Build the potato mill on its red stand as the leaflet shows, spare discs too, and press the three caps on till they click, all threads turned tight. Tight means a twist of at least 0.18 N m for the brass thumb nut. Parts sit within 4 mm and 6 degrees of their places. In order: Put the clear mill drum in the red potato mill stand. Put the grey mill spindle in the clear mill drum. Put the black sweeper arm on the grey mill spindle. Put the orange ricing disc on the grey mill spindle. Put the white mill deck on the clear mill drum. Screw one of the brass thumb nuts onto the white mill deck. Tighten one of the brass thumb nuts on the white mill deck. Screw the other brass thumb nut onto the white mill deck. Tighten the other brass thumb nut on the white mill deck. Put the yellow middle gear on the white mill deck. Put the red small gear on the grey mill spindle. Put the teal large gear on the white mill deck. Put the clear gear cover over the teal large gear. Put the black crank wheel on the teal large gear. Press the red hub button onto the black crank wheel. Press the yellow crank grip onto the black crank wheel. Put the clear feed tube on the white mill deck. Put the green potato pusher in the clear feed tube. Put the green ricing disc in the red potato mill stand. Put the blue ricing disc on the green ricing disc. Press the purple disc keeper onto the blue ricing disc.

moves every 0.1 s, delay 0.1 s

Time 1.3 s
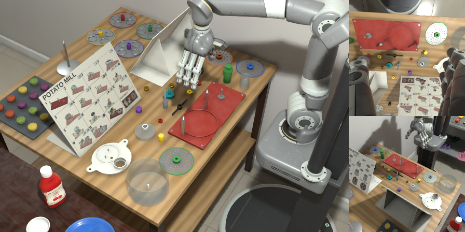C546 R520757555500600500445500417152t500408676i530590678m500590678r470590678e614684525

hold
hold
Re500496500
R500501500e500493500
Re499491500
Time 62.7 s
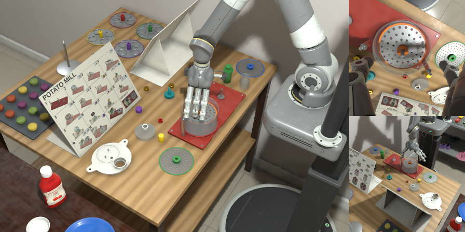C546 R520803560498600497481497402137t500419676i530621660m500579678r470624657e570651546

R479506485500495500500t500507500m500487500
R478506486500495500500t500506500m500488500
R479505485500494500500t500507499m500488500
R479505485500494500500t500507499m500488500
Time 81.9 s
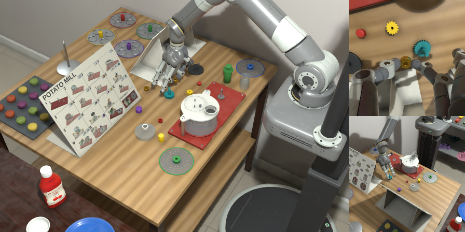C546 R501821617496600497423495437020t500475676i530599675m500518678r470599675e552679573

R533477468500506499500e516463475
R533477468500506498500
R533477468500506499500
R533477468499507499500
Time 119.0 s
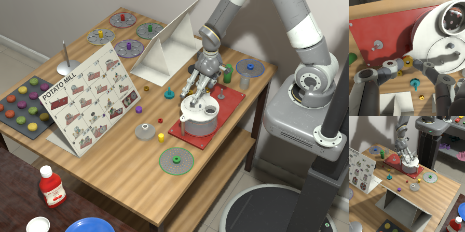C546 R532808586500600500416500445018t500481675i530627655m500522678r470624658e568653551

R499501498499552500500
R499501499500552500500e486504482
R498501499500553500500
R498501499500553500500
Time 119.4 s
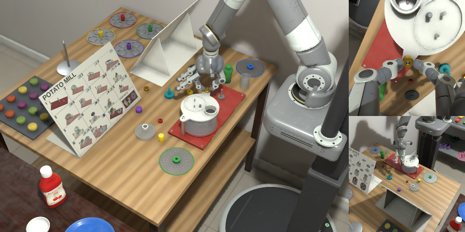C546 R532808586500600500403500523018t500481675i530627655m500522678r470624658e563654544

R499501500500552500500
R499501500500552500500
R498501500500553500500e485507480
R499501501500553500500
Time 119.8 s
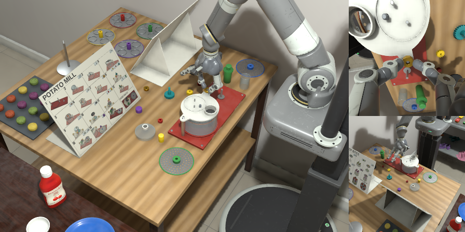C546 R532808585500600499450501587018t500482675i530627655m500523678r470624658e557657536

R499501501501552500500
R499501501501552500500
R500501502500553500500
R500501502500553500500e483515477
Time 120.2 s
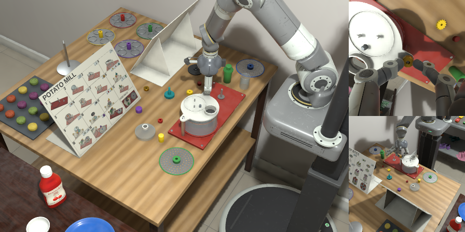C546 R532808585500600499529501596017t500482674i530627655m500523678r470624658e551661527

R500501502501553500500
R501501501501549500500
R501501501500530500500
hold
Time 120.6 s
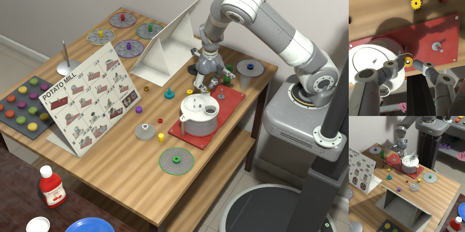C546 R532807585500600500582501557016t500483674i530627655m500522678r470624658e545667519

hold
Rt500497502m500497500r500502498
Rt500499501m500499500r500501499
Rt500499500m500501500r500501500
R501502501500497500500t500499499m500502499
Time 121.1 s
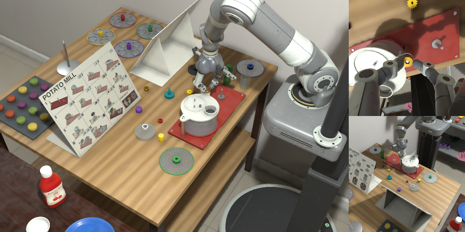C546 R532807586499600500582501557018t500481675i530627655m500523679r470623658e545667519

R501502501501481500500t500498499m500504499r500501499
R501502501501464499500t500496500m500505500
R501502501500456499500t500489501i500499501m500505500
R501503501500455500500t500487501
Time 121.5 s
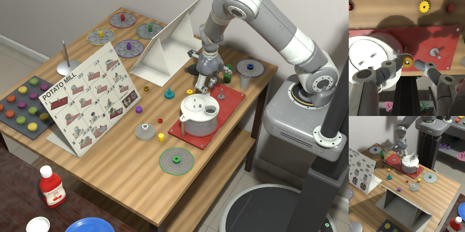C546 R532808586500600500548500588028t500476675i530626655m500527678r470625657e549663525

R501503501500455500500t500488501
R500502501500459500500t500495501i500499501e508494516
R499501501500475500500t500500501
R500501500500492500500
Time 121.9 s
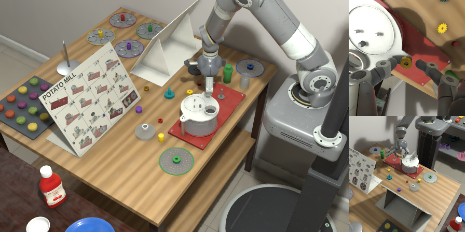C546 R532809586500600500492500600039t500467676i530625656m500529678r470625657e552660532

Rt500502500
hold
Rt500505500m500496500
Rm500495500
Rt500505500
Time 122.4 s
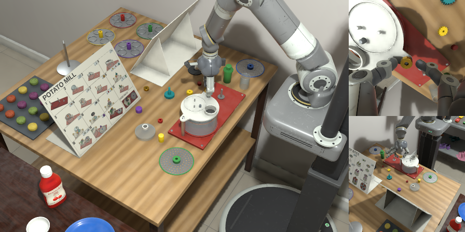C546 R532809586500600500492500600035t500469676i530625656m500527678r470625657e553660532

Rt500505500m500495500
Rt500505500m500495500
Rt500505500m500495500
Rt500505500m500495500
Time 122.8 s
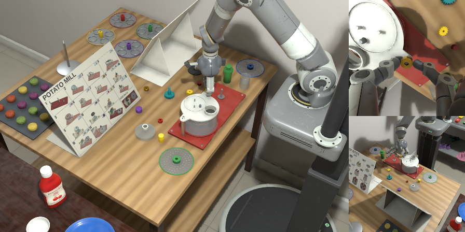C546 R532809586500600500492500600024t500474676i530625656m500522678r470625657e553660532

Rt500505498i500499501m500492497r500499501
Rt500516494i500493506m500477490r500496504
Rt500525488m500463480r500493506
Rt500527487i500493506m500460478r500491507
Rt500527488i500492506r500491507
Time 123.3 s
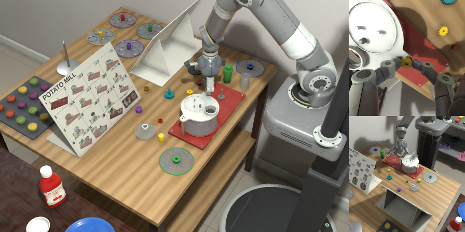C546 R532809586500600500492500600019t500477675i530619661m500519677r470618663e552660532

R500500500500502500500i500492506r500494505
R500500500500512500500i500492506r500497502
R500500500500522500500i500492505
R500500500500527500500i500492505r500498501
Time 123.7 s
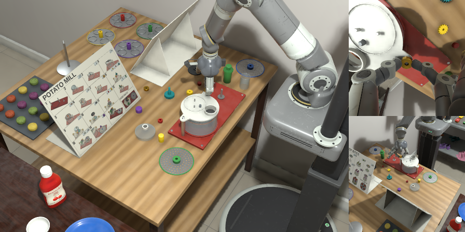C546 R532809586500600500505500600018t500477675i530611668m500519677r470609670e551661530

R500500501500528500500i500494504r500497502
R500500500501527500500i500493504r500496502
R500500500501527500500i500496502
R500500501500527500500
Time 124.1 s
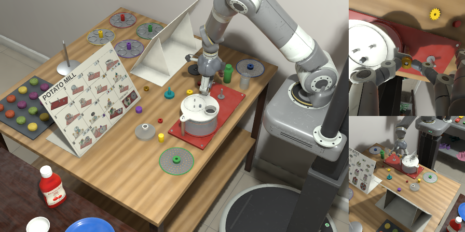C546 R532809586500600500546500589018t500477675i530602674m500519677r470605672e548664525

R500500501500527500500i500498501r500496502
R501500500500527500500e490510486
R501500500500527500500i500497501r500495502
R500500500500527500500
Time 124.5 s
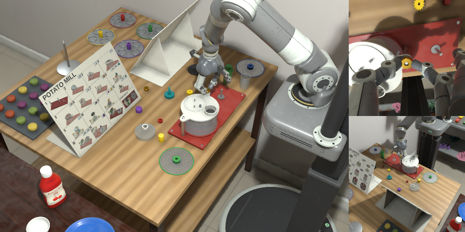C546 R532809586500600500578500562018t500477675i530599675m500519677r470601674e544668520

R500500501500528500500r500496502
R501500501500528500500i500497501r500496502
R501500500500527500500
R501500500500527500500
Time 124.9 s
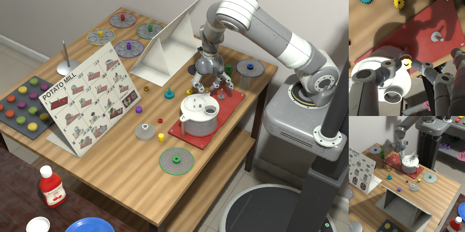C546 R532809586500600500597500524018t500477675i530596676m500519677r470596676e540672515

R501500500500526500500
R501500500500516500500
hold
hold
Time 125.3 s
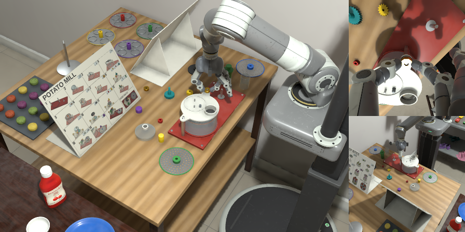C546 R532809586500600500600500495018t500477675i530595676m500519677r470595676e538675512

Rt500520492m500469486
Rt500507498m500489496
Rt500499500m500501500
Rt500498500m500502500
Rt500497500m500503500
R500500500t500497500m500504500
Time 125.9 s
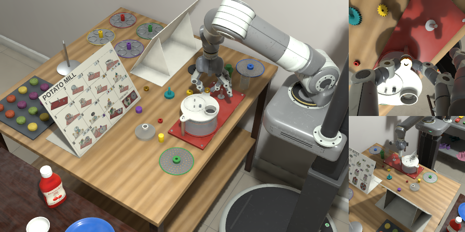C546 R532809586500600500600500495023t500474676i530595676m500521677r470595676e538675512

Rt500493500i500514492m500508500r500514492
Ri500520489r500519489
Rt500497500i500520488r500520488
Ri500516488r500517488
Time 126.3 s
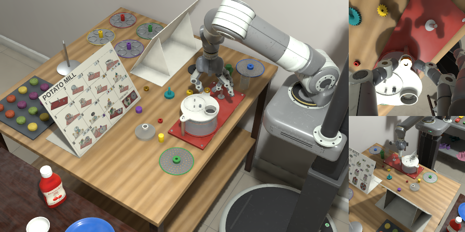C546 R532809586500600500600500494037t500468676i530610668m500528677r470609669e538675512

Ri500511491r500511491
Ri500508494r500507494
Rr500504497
hold
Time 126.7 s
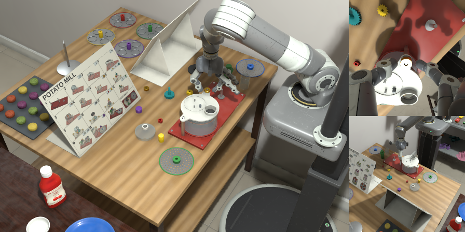C546 R532809586500600500600500494038t500468676i530624657m500529678r470623658e538675512

R500498500
R500490500
R501484500
R501488500
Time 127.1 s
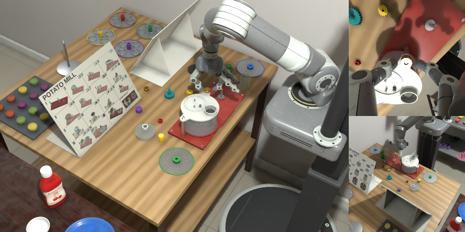C546 R532806586500600500600500494038t500468676i530624657m500529678r470625657e541673510

R500496500
hold
hold
R500485500t500499500m500502500
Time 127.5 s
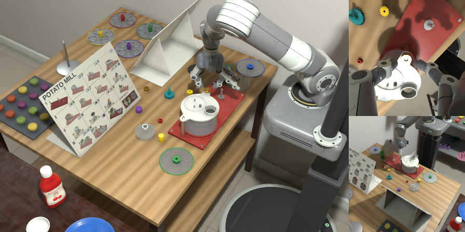C546 R532804586500600500600500494038t500468676i530624657m500529678r470624657e541672510

R497470501
R491466504500495500500i500500499
R485468508500487499500
R479474511500478499500i500501499
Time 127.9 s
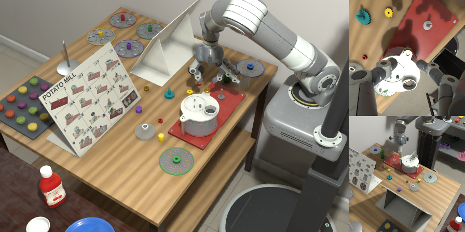C546 R530792587500600500600500500040t500468676i530623659m500531678r470624657e548665508

R475480512500471499500i500503497
R473485513500468499500i500503497
R472487514500467500500i500505496
R472488514500467500500i500503497
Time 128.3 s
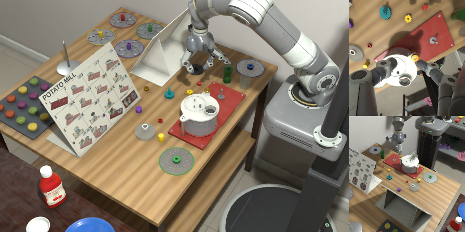C546 R519784593501600501590499544040t500467676i530620661m500531678r470624657e550662516

R472487514500467500500e498501517
R472487513500468500500i500504496e497502516
R472488513501468500500i500503497
R472488514501468500500
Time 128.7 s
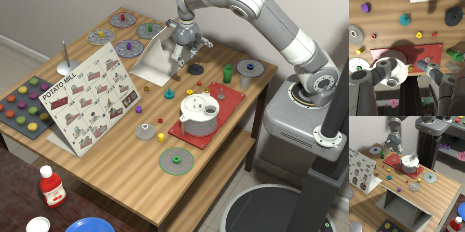C546 R506778599501600501556498583040t500467676i530620661m500531678r470624657e549663523

R472488514500468500500
R472488513500468500500i500503497
R473488513501467501500
R473487513501467501500i500503497
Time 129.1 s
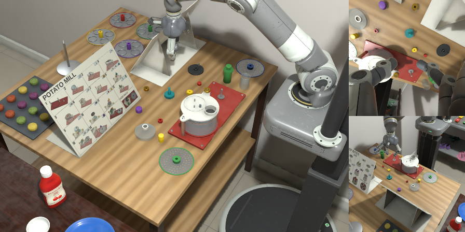C546 R493773605501600503508497600040t500467676i530619662m500531678r470624657e548664532

R473487514501468501500i500506494
R472488514501468501500
R472488513500468501500
R472489514500468501500
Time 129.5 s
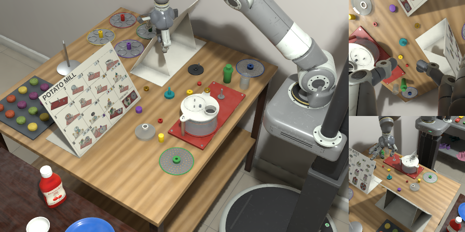C546 R481767612499600504458496591040t500467676i530618662m500531678r470624657e546668542

R473492514501468501500
R472499514501471501500
R473508512500476501500
R481519509500486501500
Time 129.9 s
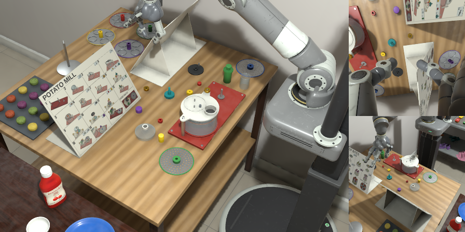C546 R469765618497600503421496562040t500467676i530619662m500531678r470624657e542677552

R489527506
R495528502e491513501
R499527500
R500527500
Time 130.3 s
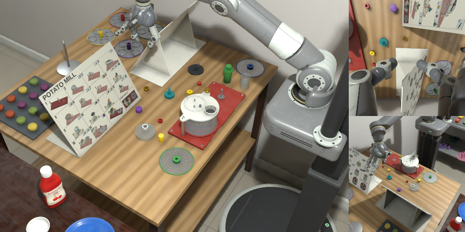C546 R464776620496600503417495555040t500467676i530619662m500531678r470624657e538684555

R501526500
R501526500
R500526500
R500525500
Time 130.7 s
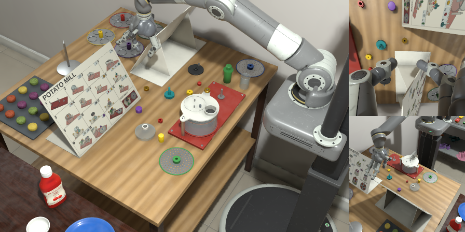C546 R464788620496600503417495556040t500467676i530619662m500531678r470624657e536688556

R500526500
R500526500
R500526500
R500526500
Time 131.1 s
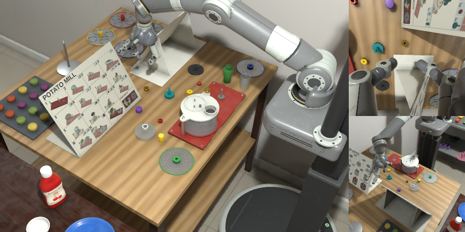C546 R464800620496600503417495556040t500467676i530619662m500531678r470624657e534693557

R501526500
R501526500500499500500
R500526500
R500526500
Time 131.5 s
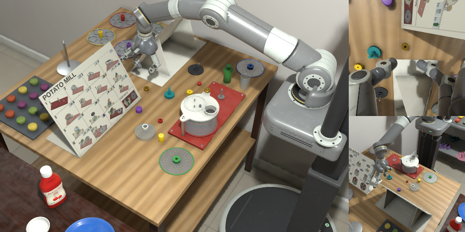C546 R464812620496600502417496555040t500467676i530619662m500531678r470624657e532699559

R500526500
R500526500
R500526500
R500524500
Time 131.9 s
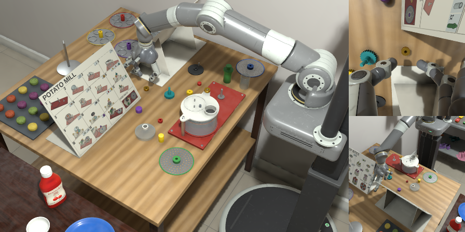C546 R464824620496600502416496555040t500467676i530619662m500531678r470624657e530707561

R500522500e496515499
R500513500
hold
hold
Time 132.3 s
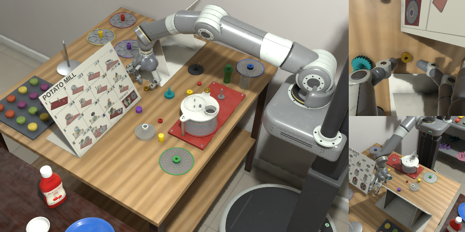C546 R464831620496600502416495555040t500467676i530619662m500531678r470624657e529711561

R501500500
R500502500
R500507500
R500512500
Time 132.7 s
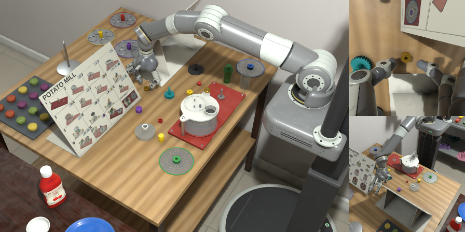C546 R464832620496600503416495555040t500467676i530619662m500531678r470624657e529712561

R500514500
R499512500
R500507500
hold
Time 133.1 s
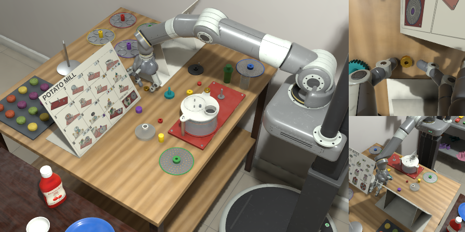C546 R464837620496600502417495555040t500467676i530619662m500531678r470624657e528715562

hold
Rt500504500m500496500
hold
hold
Rt500504500m500496500
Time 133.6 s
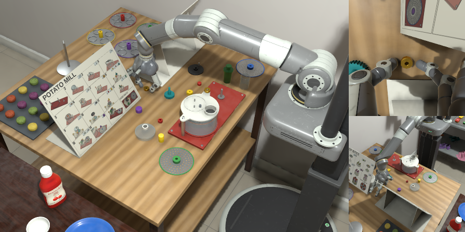C546 R464837620496600502417496555035t500469675i530619662m500528678r470624657e528715562

Rt500504500m500496500
Rt500504500
Rt500504500m500496500
Rt500504500m500496500
